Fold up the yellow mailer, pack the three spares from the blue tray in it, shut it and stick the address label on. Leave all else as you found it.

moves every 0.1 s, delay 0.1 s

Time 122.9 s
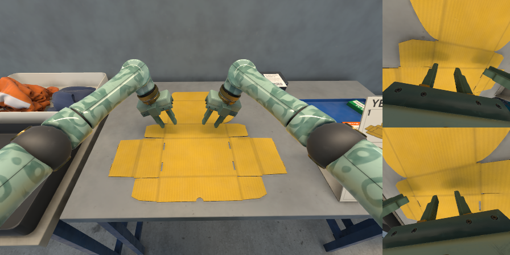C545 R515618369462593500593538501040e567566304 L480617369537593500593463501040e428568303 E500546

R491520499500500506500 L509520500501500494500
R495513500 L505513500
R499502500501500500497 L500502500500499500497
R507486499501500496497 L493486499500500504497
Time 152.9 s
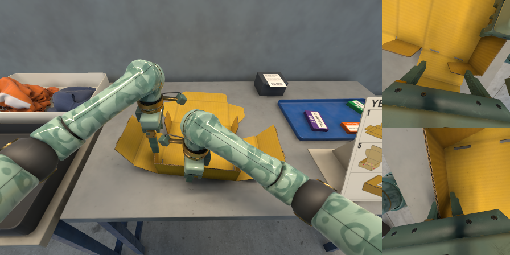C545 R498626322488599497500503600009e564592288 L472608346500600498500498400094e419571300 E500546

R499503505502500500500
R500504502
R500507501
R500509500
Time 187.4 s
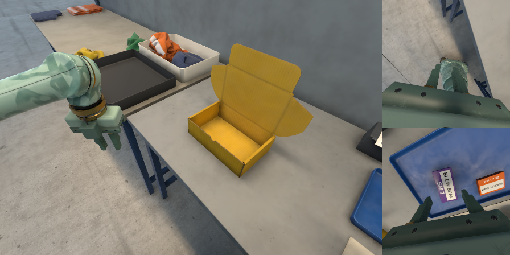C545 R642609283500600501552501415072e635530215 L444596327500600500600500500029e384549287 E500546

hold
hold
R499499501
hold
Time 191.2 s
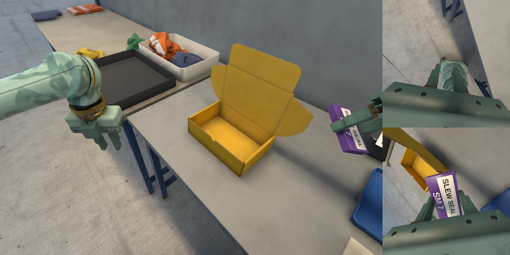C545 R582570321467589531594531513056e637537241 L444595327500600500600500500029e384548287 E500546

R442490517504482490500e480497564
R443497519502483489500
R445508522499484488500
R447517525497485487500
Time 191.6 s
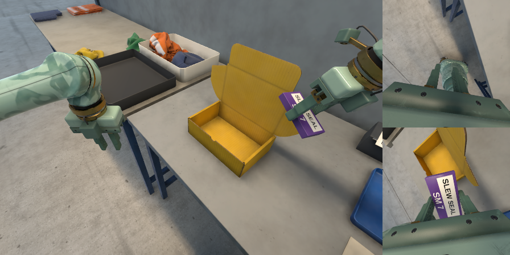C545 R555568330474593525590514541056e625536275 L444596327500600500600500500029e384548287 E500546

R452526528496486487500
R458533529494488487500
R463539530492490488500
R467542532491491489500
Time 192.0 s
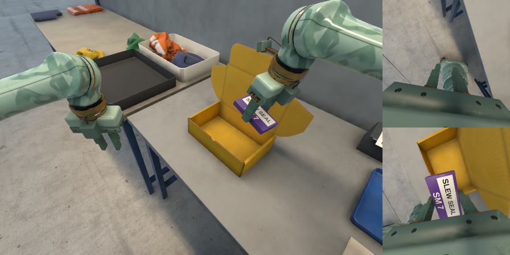C545 R537581342489599512583502556056e603538297 L444595327500600500600500500029e384548287 E500546

R472545533491492491500
R477544530492493492500
R487528518495496495500
R496511506
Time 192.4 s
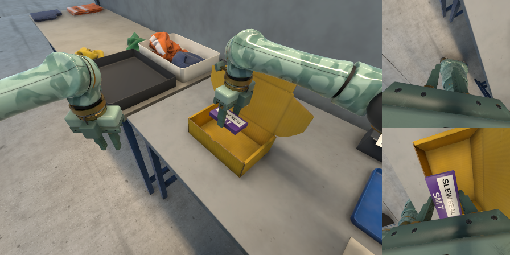C545 R527597354500600499577500564056e582544306 L444596327500600500600500500029e384548286 E500546

hold
hold
hold
hold
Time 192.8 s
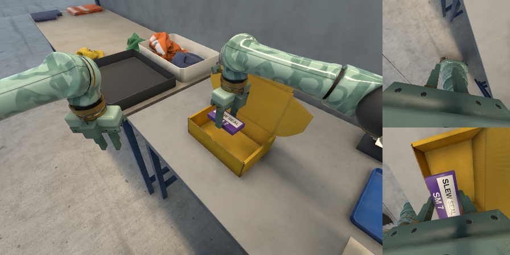C545 R527597354500600500577500564056e581544306 L444596327500600500600500500029e384548287 E500546

R503523503
R507546506
R508557507
R506552507
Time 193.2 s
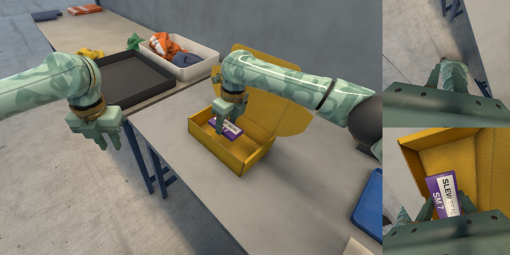C545 R529609356500600499577500564056e581550306 L444596327500600500600500500029e384548287 E500546

R504543504
R503532502
R501519500
R501508500501500501510
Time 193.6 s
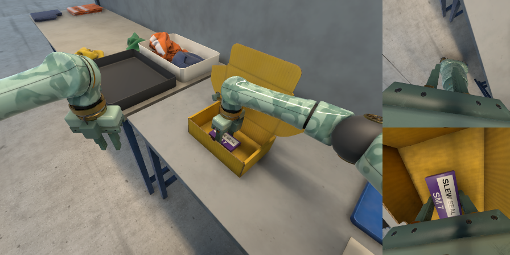C545 R531626357500600499577500564056e578560304 L444595327500600500600500500029e384548287 E500546

R500499500501500501507
R500497499500500500500
R500498499
hold
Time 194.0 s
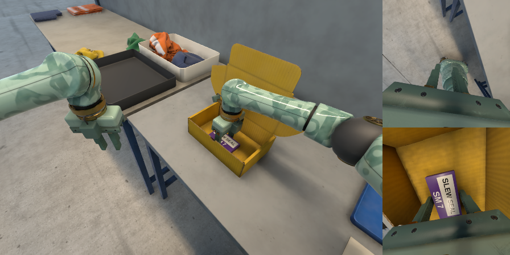C545 R531626357500600500577500564063e578561304 L444596327500600500600500500029e384548287 E500546

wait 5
R501499499
hold
R500499499
hold
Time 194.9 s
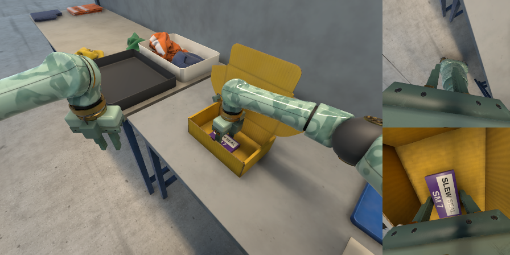C545 R531626357500600500577500564063e578561304 L444596327500600500600500500029e384548287 E500546

hold
R498471498
R497443496
R496430493
R498430489501500501500
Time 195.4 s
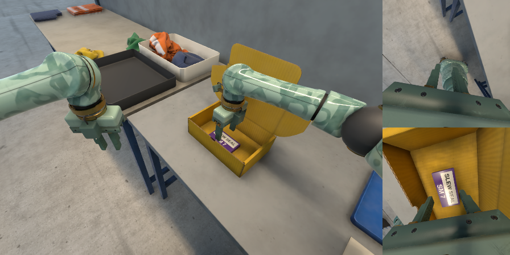C545 R530612356500600500577500564063e580555305 L444596327500600500600500500029e384548287 E500546

R507436480504499504500
R519443471507498506500
R530449465509497508500
R536453463510498509500
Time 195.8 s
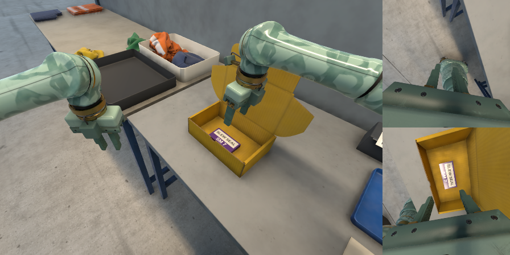C545 R534586348493599508576500565063e593542302 L444596327500600500600500500029e384548286 E500546

R540459463510499510500
R545465464509500511500
R552475465508501511500
R558485466507502511500
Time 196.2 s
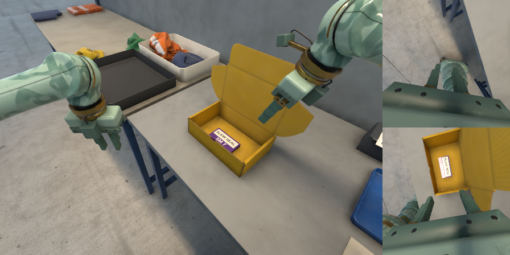C545 R551570333479595523575501566063e617537284 L444596327500600500600500500029e384548286 E500546

R561496469505504510500
R562506473503506509503
R562514475500508507500
R562519477499509506500
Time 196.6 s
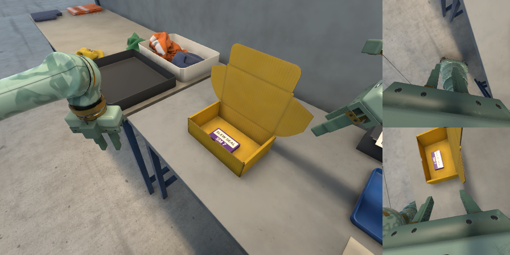C545 R577570321467589532579507561066e635538251 L444596327500600500600500500029e384548287 E500546

R561524479497509505500
R561527479496510504500
R560529479495512503500e496492463
R560530478494513503500e496496469
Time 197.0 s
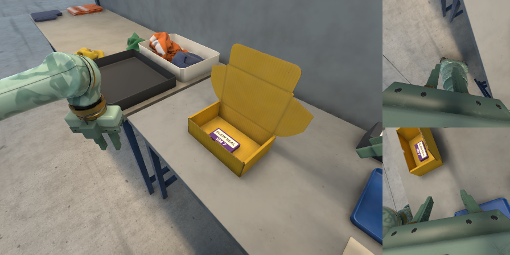C545 R605581311466588533587517546066e637532222 L444595327500600500600500500029e384548287 E500546

R559530476493513502500
R559530475492514501500
R560530472491515500500
R560528471491515499500
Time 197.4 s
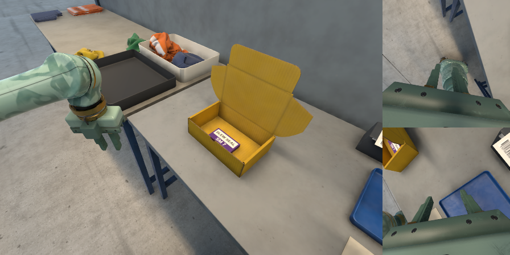C545 R630595300469591530594523526066e635531214 L444596327500600500600500500029e384549287 E500546

R559525469490516498500
R559523466489517497500e499500497
R559520463489518496500e499502497
R558517462490518496500
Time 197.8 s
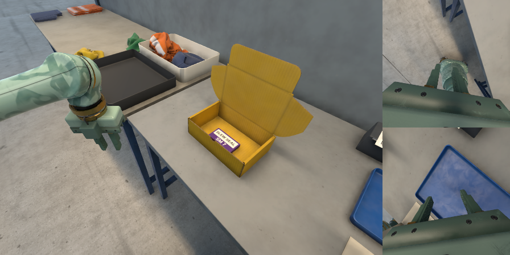C545 R655604286478595523597522499066e635530212 L444596327500600500600500500029e384549287 E500546

R557514459489519496500
R556511457489519495500
R555507454489519494500
R554504453489519493500
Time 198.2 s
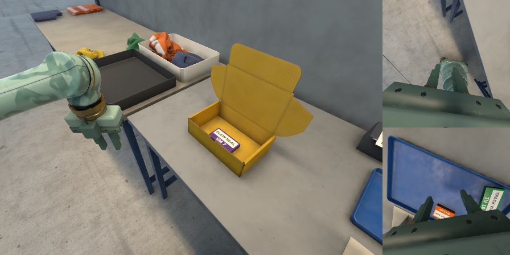C545 R676609270488598514595516474066e635530214 L444595327500600500600500500029e384548287 E500546

R553501451489519493500
R548498453489518493500
R530498470493511495500
R511499489
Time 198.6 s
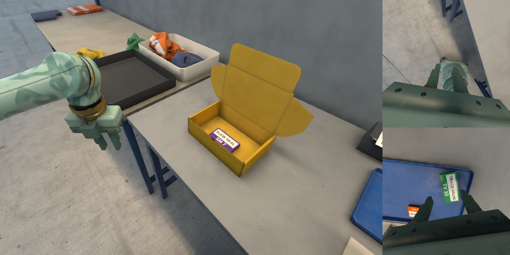C545 R697608250499600501586502449066e636531218 L444595327500600500600500500029e384548287 E500546

R501500500499501499500
hold
hold
hold
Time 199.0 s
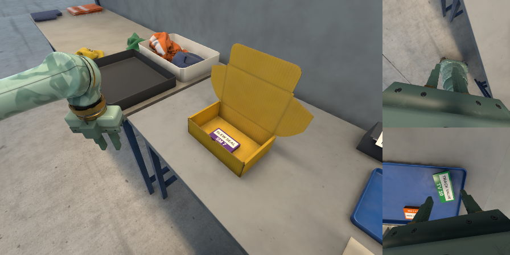C545 R698608249500600500585500447066e636531219 L444595327500600500600500500029e384548287 E500546

hold
hold
R499500501
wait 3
R499521501500500500503
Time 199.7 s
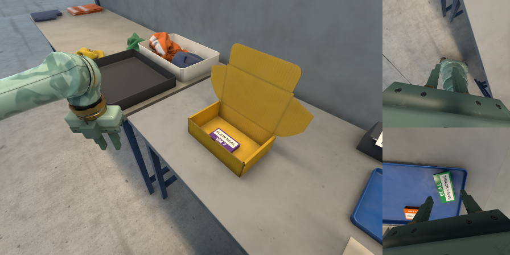C545 R698609249500600500585500447066e636531219 L444595327500600500600500500029e384548287 E500546

R498540502
R499543502
R500533500500499500496
R500519499
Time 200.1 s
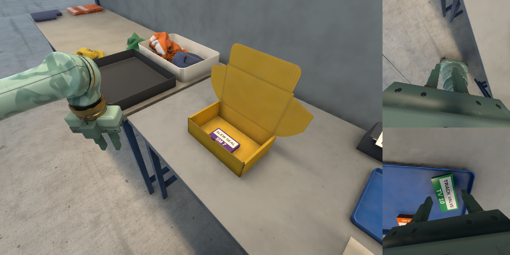C545 R697623250500600500585500447069e637537225 L444595327500600500600500500029e383548286 E500546

R499508499
R499502500500500500496
hold
R500502500501500500496
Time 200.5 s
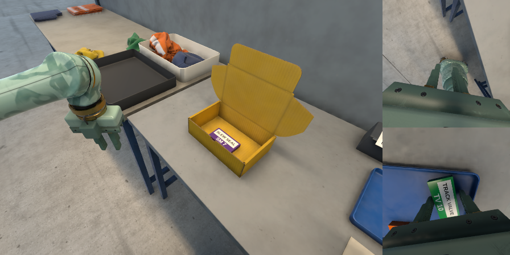C545 R697626250500600500585500448061e638538227 L444596327500600500600500500029e384548287 E500546

hold
R499502500500500501496
hold
R499502501500500501496
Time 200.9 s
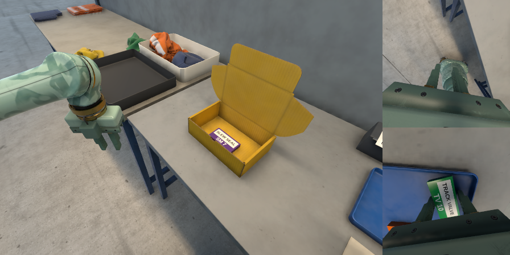C545 R697626250500600499585499448054e637538226 L444596327500600500600500500029e384548287 E500546

hold
R499502501501500501496
hold
R498502501500500501496
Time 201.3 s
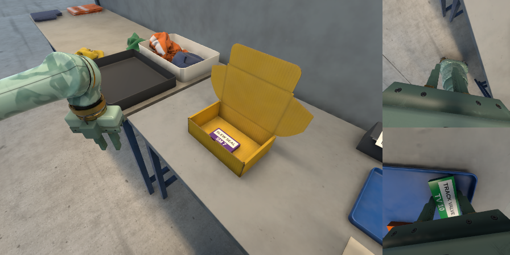C545 R698626250500600500585500448050e638538227 L444595327500600500600500500029e384548287 E500546

R498502501500500501505
hold
R498498501501500501500
R497477502
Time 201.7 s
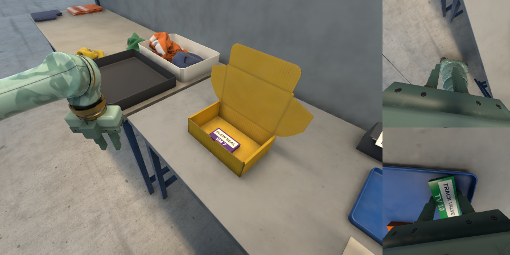C545 R698626250500600499585499448049e637538227 L444595327500600500600500500029e384548287 E500546

R494454505502498501500
R477458518505492504500
R459476533508486508500
R449491542510482510500e497498485
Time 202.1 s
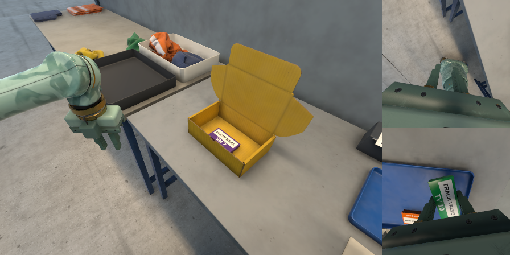C545 R691613255496600505589506454049e636531217 L444595327500600500600500500029e384548287 E500546

R447494543511481510500
R445493542512481509500
R444490539511481509500
R443488538511481509500
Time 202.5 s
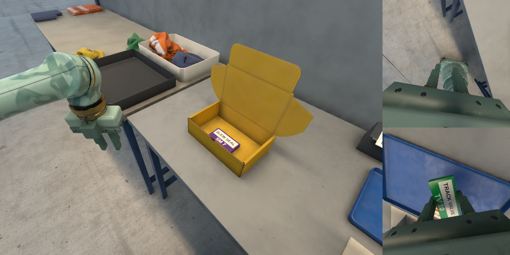C545 R669610273481597516596522481049e635531213 L444596327500600500600500500029e384548287 E500546

R442486537512481509500
R442483535512481508500
R442480532512482507500
R441477530511482507500
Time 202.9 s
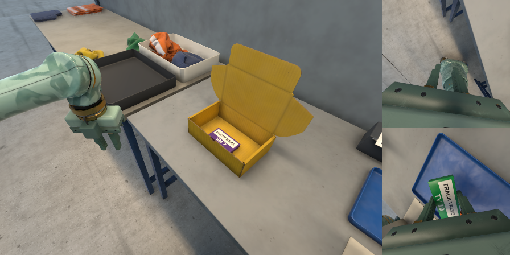C545 R646605288465590524593534511049e635532213 L444596327500600500600500500029e384548287 E500546

R442475528511483506500e501505503
R443474527511483505500e502508506
R443473524511484504500
R442471522511485503500
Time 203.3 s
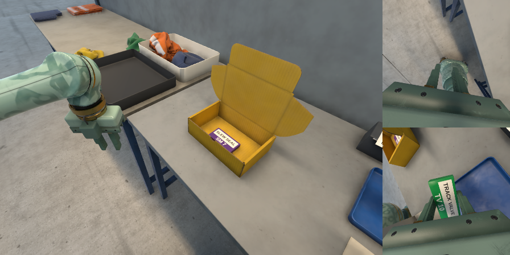C545 R622595300452583527585536539049e636534216 L444596327500600500600500500029e384548287 E500546

R443470521510486502500
R443469520509487500500
R444470519509488499500
R443471518508489498500
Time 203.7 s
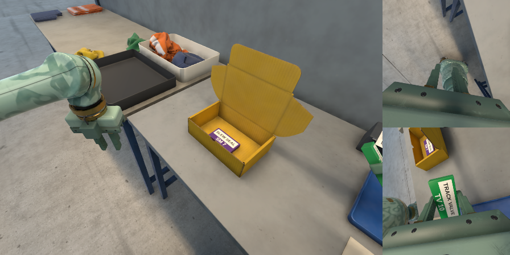C545 R598583309446579528575530559049e637535223 L444596327500600500600500500029e384549287 E500546

R444473517507491497500
R444476519505492494500
R444480520504493492500
R445486523502495490500
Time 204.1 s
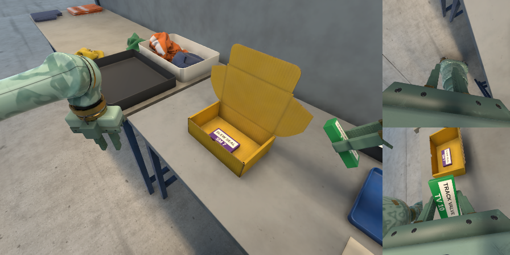C545 R575573317448581528568520571049e637537242 L444596327500600500600500500029e384549287 E500546

R446493525500497488500e480501576
R448502529497500486500
R451511533495501485500
R455521535493502484500
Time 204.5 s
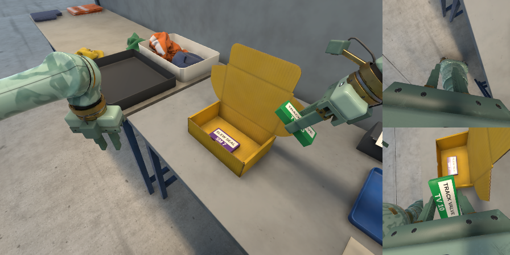C545 R555570326460588525568510573049e630537266 L444595327500600500600500500029e384548287 E500546

R460528535491504484500
R465533535490505485500
R469537537490505485500
R473540537489505486500
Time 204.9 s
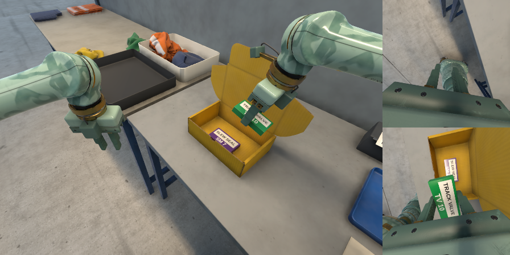C545 R537581341482597513572504569049e607535294 L444595327500600500600500500029e384548287 E500546

R476540534489505488500
R486526521494504492500
R496510506
R502501499500500500500
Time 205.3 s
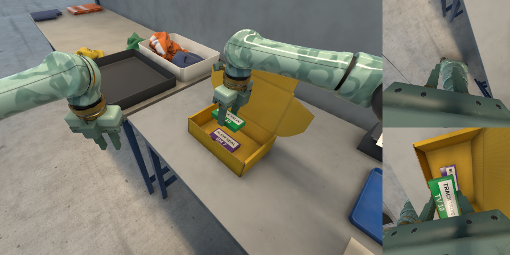C545 R528596354501600500577499564049e582538306 L444596327500600500600500500029e384548286 E500546

hold
hold
R503522503
R507542506500501501500
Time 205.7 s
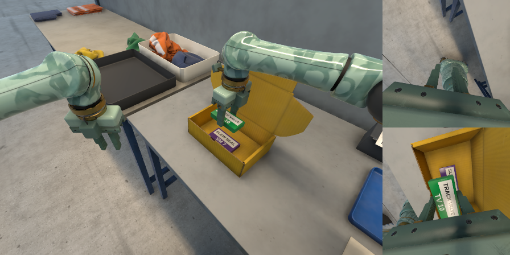C545 R528596354500600500576500564049e582538307 L444595327500600500600500500029e384548286 E500546

R508551506
R506546505
R503538503500500500500
R502528501
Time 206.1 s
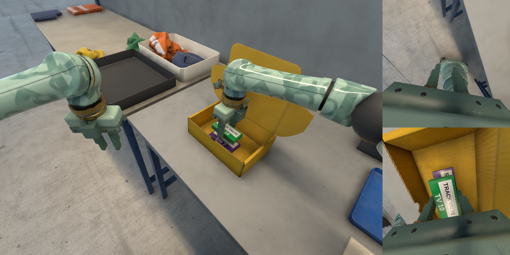C545 R530615357499600500577501564049e581550306 L444595327500600500600500500029e384548286 E500546

R501517500
R501506500500500500510
R501500499500500500507
R500498499
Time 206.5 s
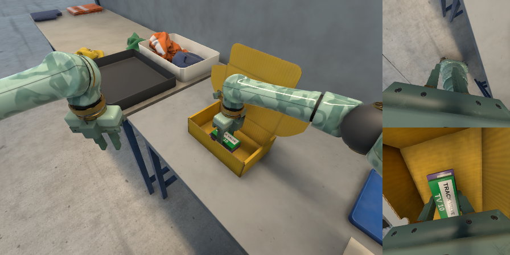C545 R531623357500600499577501564058e579554305 L444595327500600500600500500029e384548287 E500546

R500498500
hold
hold
hold
